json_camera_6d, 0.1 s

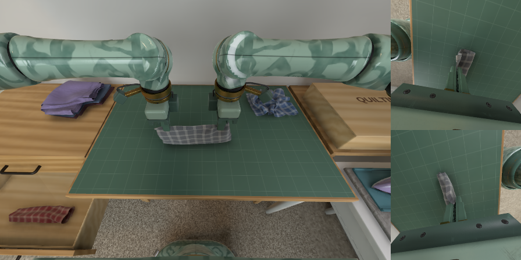R 78 -15 447, -1 60 80, -1 80 -60, 3. L -88 -11 447, 1 60 80, 1 -80 60, 2. Base. Head 0 52. Camera 1281, 0 -62 -78
{"right": {"position": [0.078, -0.015, 0.447], "rotation": [1.000, 0.009, 0.000, -0.008, 0.800, -0.600], "gripper": 0.003}, "left": {"position": [-0.088, -0.011, 0.447], "rotation": [-1.000, 0.000, 0.010, 0.006, -0.798, 0.603], "gripper": 0.002}, "base": [0.000, 0.000, 0.000], "head": [0.002, 0.901]}

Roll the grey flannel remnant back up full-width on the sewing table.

{"right": {"position": [0.078, -0.028, 0.404], "rotation": [1.000, 0.009, 0.000, -0.008, 0.815, -0.579], "gripper": 0.005}, "left": {"position": [-0.088, -0.026, 0.405], "rotation": [-1.000, -0.006, 0.003, 0.006, -0.813, 0.582], "gripper": 0.002}, "base": [0.000, 0.000, 0.000], "head": [0.002, 0.902]}
